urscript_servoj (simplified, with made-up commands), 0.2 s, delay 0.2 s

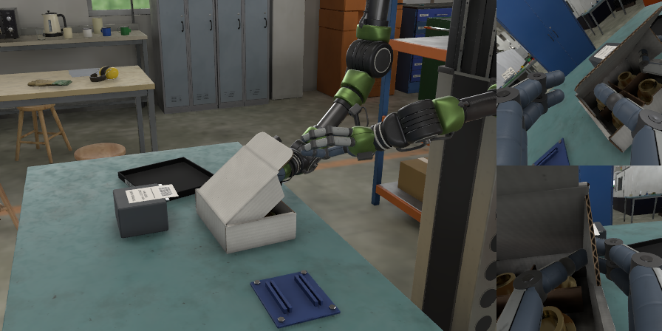R joints -13 -2 53 146 -46 -65, 571 -99 100, 100 -5 5, -5 -100 0, 0, tips 0 2 141, 12 16 145, -12 17 145. L joints -4 -27 110 58 -52 -16, 461 78 207, 93 -36 -10, -33 -67 -66, 32, tips 0 25 145, 12 -24 147, -12 -24 147. Torso joints 816. Base. Camera 977 989 562, -35 -86 -36, -92 38 -1
right: servoj([-0.2316, -0.0263, 0.9247, 2.5452, -0.8081, -1.1428])
right: rq_move(255)
right: set_thumb([0.000, 0.002, 0.141])
right: set_index([0.012, 0.016, 0.145])
right: set_middle([-0.012, 0.017, 0.145])
left: servoj([-0.0748, -0.4734, 1.9139, 1.0076, -0.9125, -0.2805])
left: rq_move(190)
left: set_thumb([0.000, 0.025, 0.145])
left: set_index([0.012, -0.024, 0.147])
left: set_middle([-0.012, -0.024, 0.147])
set_torso([0.816])
set_base([0.000, 0.000, 0.0000])

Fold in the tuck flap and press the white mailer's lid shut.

right: servoj([-0.2301, -0.0272, 0.9283, 2.5360, -0.8004, -1.1280])
right: set_thumb([0.000, 0.017, 0.130])
right: set_index([0.012, -0.008, 0.136])
right: set_middle([-0.012, 0.003, 0.139])
left: servoj([-0.4336, -0.1553, 2.0716, 0.1965, -1.4956, 0.2894])
left: rq_move(191)
set_base([0.000, 0.000, 0.0001])
